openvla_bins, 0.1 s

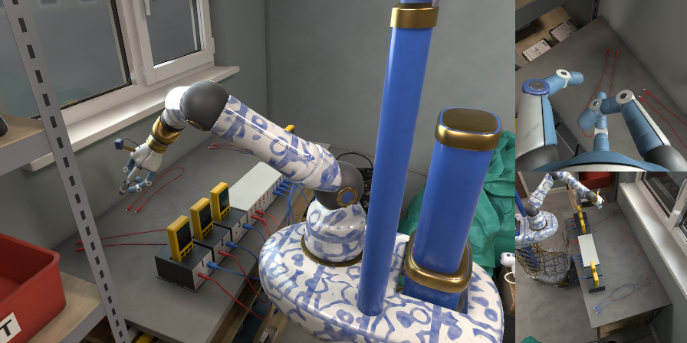R -384 44 1055, -61 76 22, -3 -30 95, 34, tips 0 -37 142, -18 -10 95, -15 8 146. Base. Camera 1501, -4 -88 -47

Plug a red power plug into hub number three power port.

128 128 128 128 128 128 61 128 128 128 128 128 128 128 128 128 131 128 128
